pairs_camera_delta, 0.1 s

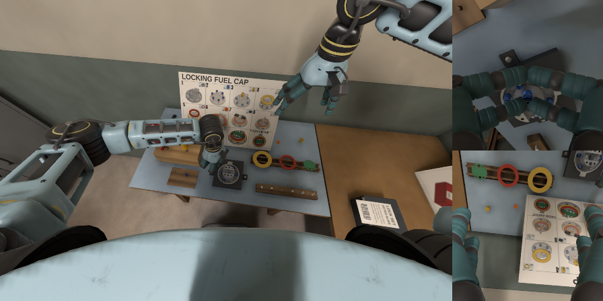R 204 -119 412, 0 50 87, -100 0 0, 112, tips 19 -66 131, 19 66 131, -19 66 131, -19 -66 131. L -44 51 637, 0 50 86, 54 -73 43, 0, tips 19 6 109, 19 -7 108, -19 -8 109, -19 9 109. Base. Head 0 60. Camera 635, 0 -50 -87

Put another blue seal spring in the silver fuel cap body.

R: position x=+0 y=+0 z=+0 thumb thumb_x=+0 thumb_y=+0 thumb_z=+0 middle middle_x=+0 middle_y=+0 middle_z=+0 ring ring_x=+0 ring_y=+0 ring_z=+0 | L: position x=+27 y=-9 z=+13 rotation rx=+0.2 ry=+14.3 rz=+24.3 thumb thumb_x=+0 thumb_y=-2 thumb_z=-1 index index_x=+0 index_y=+2 index_z=-2 middle middle_x=+0 middle_y=+4 middle_z=-3 ring ring_x=+0 ring_y=-4 ring_z=-3 | base forward=+0 left=+0 turn_left=+0.0
